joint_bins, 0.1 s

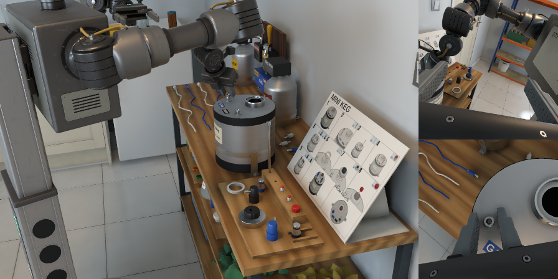R joints 97 7 -109 98 -53 -26 -31, 588 24 236, 50 28 -82, 48 -88 0, 26. L joints 30 53 10 128 -65 45 -96, 376 230 487, -4 -99 -11, -100 3 7, 110. Torso joints 795. Camera -233 -1286 833, 44 78 -45, 86 -51 -5

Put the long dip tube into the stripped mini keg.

132 130 130 132 125 130 131 61 128 128 128 128 128 128 128 255 128
